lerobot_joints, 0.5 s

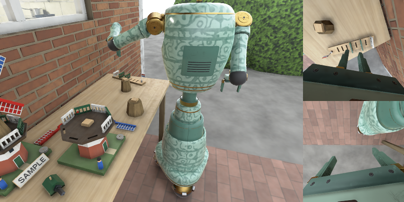R joints -37 -5 21 135 152 116 123, 134 -320 807, -1 0 -100, 0 100 0, 110. L joints 21 61 1 85 109 -132 -15, 397 566 991, 0 -1 -100, 85 53 -1, 28. Torso joints 396. Base. Camera -1045 196 1402, 86 5 -51, 6 -100 -1
{"right_j1.pos": -37.1, "right_j2.pos": -4.6, "right_j3.pos": 20.7, "right_j4.pos": 134.7, "right_j5.pos": 151.8, "right_j6.pos": 115.7, "right_j7.pos": 123.4, "right_grip.pos": 100, "left_j1.pos": 20.7, "left_j2.pos": 61.5, "left_j3.pos": 0.9, "left_j4.pos": 84.7, "left_j5.pos": 108.9, "left_j6.pos": -132.0, "left_j7.pos": -14.6, "left_grip.pos": 25, "t1.pos": 396.1, "forward.pos": 0.0, "left.pos": 0.0, "turn_left.pos": 0.0}

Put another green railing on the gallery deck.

{"right_j1.pos": -37.1, "right_j2.pos": -4.6, "right_j3.pos": 20.7, "right_j4.pos": 134.6, "right_j5.pos": 151.8, "right_j6.pos": 115.8, "right_j7.pos": 123.5, "right_grip.pos": 100, "left_j1.pos": 20.6, "left_j2.pos": 59.3, "left_j3.pos": 0.2, "left_j4.pos": 84.0, "left_j5.pos": 105.1, "left_j6.pos": -129.6, "left_j7.pos": -12.8, "left_grip.pos": 25, "t1.pos": 396.1, "forward.pos": -0.3, "left.pos": -0.1, "turn_left.pos": 0.0}
